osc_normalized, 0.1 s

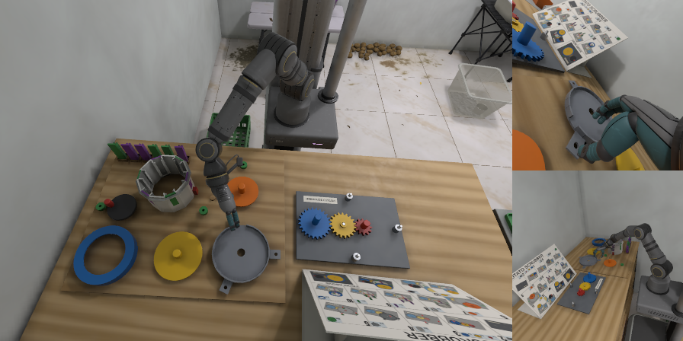R 557 -178 902, 21 9 -97, 90 37 23, 46, tips 13 10 105, 20 69 106, 5 69 105. Base. Camera 830 -87 1621, -53 -4 -85, -8 100 0

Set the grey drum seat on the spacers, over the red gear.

[0.000, 0.000, 0.000, 0.000, 0.000, 0.000, -0.16, 0.000, 0.000, 0.000, 0.000, 0.000, 0.000, 0.000, 0.000, 0.000, 0.000, 0.000, 0.000]
